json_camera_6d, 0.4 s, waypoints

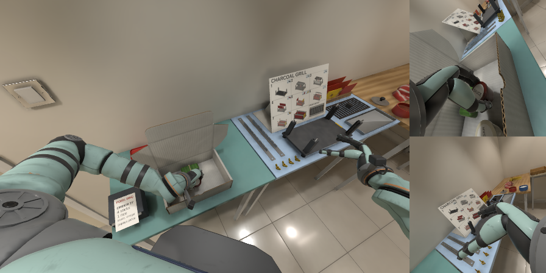R 399 25 502, -50 -29 82, 83 -44 35, 81, tips 13 -10 103, 18 89 104, 3 90 105. L -34 192 676, 4 56 83, -56 70 -44, 36, tips 13 -11 104, 18 -60 106, 4 -60 106. Base. Head 16 49. Camera 691, 0 -65 -76
{"right": {"position": [0.399, 0.025, 0.502], "rotation": [-0.257, -0.849, -0.462, 0.829, -0.440, 0.346], "gripper": 0.081, "thumb": [0.013, -0.010, 0.103], "index": [0.018, 0.089, 0.104], "middle": [0.003, 0.090, 0.105]}, "left": {"position": [-0.034, 0.192, 0.676], "rotation": [0.825, 0.448, -0.345, -0.563, 0.697, -0.443], "gripper": 0.036, "thumb": [0.013, -0.011, 0.104], "index": [0.018, -0.060, 0.106], "middle": [0.004, -0.060, 0.106]}, "base": [0.000, 0.000, 0.000], "head": [0.281, 0.854]}

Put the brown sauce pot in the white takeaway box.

{"right": {"position": [0.399, 0.025, 0.502], "rotation": [-0.260, -0.850, -0.459, 0.828, -0.440, 0.346], "gripper": 0.081, "thumb": [0.013, -0.010, 0.103], "index": [0.018, 0.089, 0.104], "middle": [0.003, 0.090, 0.105]}, "left": {"position": [-0.035, 0.209, 0.696], "rotation": [0.828, 0.445, -0.342, -0.559, 0.699, -0.445], "gripper": 0.022, "thumb": [0.013, -0.023, 0.104], "index": [0.018, -0.053, 0.104], "middle": [0.004, -0.055, 0.104]}, "base": [0.001, 0.001, -0.001], "head": [0.281, 0.840]}
